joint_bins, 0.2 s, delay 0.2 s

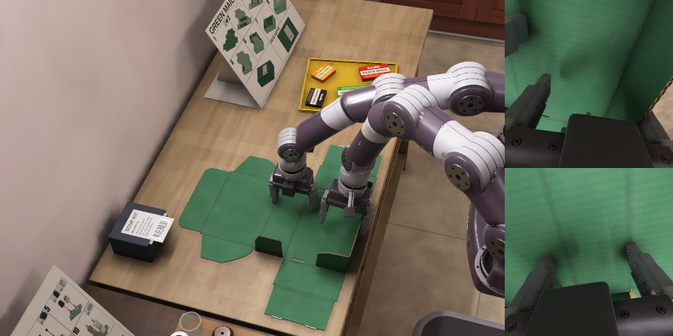R joints -15 78 9 44 0 49 -75, 584 -47 15, 0 0 -100, 100 0 0, 93. L joints -31 50 22 86 -26 22 -34, 439 2 40, 11 13 -99, -99 0 -11, 94. Torso joints 760. Base. Camera 189 1063 1489, 27 -61 -75, -94 -33 -7

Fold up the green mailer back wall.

128 128 128 128 128 128 128 254 131 133 127 124 145 129 109 254 128 128 128 128
